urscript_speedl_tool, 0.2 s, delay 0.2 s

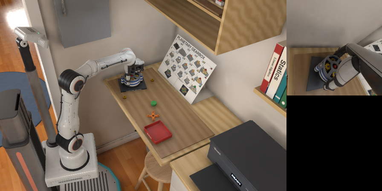R -67 1171 1503, 1 100 2, 28 -2 96, 122, tips 21 -5 177, 34 138 178, 9 138 178, -14 57 94, -30 56 85. Base. Camera 1245, 1 67 75, 100 -1 0

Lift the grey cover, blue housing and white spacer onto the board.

speedl(in_tool([0.000, 0.000, 0.000, 0.00, 0.00, 0.00]), a=5)
rq_move(57)
set_thumb([0.001, 0.016, 0.000])
set_index([-0.001, -0.022, 0.000])
set_middle([0.000, -0.027, 0.000])
set_ring([0.000, 0.000, 0.000])
set_little([0.000, 0.000, 0.000])
set_base([0.000, 0.000, 0.00])
